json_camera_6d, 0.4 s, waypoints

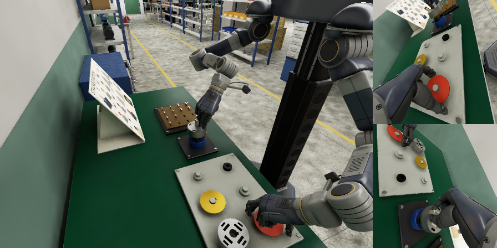R 76 2 776, -22 74 64, -43 52 -74, 3, tips 15 35 124, 16 60 125, 7 45 64, -10 43 57, -22 41 52. L 238 279 547, 1 82 58, 81 33 -49, 92, tips 15 7 125, 24 -100 126, 6 -100 125, -10 -40 66, -22 -39 60. Base. Camera 564, -1 -82 -58
{"right": {"position": [0.076, 0.002, 0.776], "rotation": [0.877, 0.435, -0.201, -0.427, 0.517, -0.742], "gripper": 0.003, "thumb": [0.015, 0.035, 0.124], "index": [0.016, 0.060, 0.125], "middle": [0.007, 0.045, 0.064], "ring": [-0.010, 0.043, 0.057], "little": [-0.022, 0.041, 0.052]}, "left": {"position": [0.238, 0.279, 0.547], "rotation": [0.590, -0.472, 0.655, 0.808, 0.334, -0.486], "gripper": 0.092, "thumb": [0.015, 0.007, 0.125], "index": [0.024, -0.100, 0.126], "middle": [0.006, -0.100, 0.125], "ring": [-0.010, -0.040, 0.066], "little": [-0.022, -0.039, 0.060]}, "base": [0.000, 0.000, 0.000]}

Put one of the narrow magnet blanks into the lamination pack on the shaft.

{"right": {"position": [0.076, 0.003, 0.778], "rotation": [0.878, 0.435, -0.202, -0.427, 0.517, -0.742], "gripper": 0.000, "thumb": [0.015, 0.041, 0.122], "index": [0.017, 0.054, 0.123], "middle": [0.007, 0.045, 0.064], "ring": [-0.010, 0.043, 0.057], "little": [-0.021, 0.040, 0.053]}, "left": {"position": [0.238, 0.279, 0.547], "rotation": [0.590, -0.472, 0.655, 0.808, 0.334, -0.486], "gripper": 0.091, "thumb": [0.015, 0.006, 0.125], "index": [0.024, -0.099, 0.126], "middle": [0.007, -0.101, 0.125], "ring": [-0.010, -0.040, 0.066], "little": [-0.021, -0.039, 0.059]}, "base": [0.000, 0.000, 0.000]}
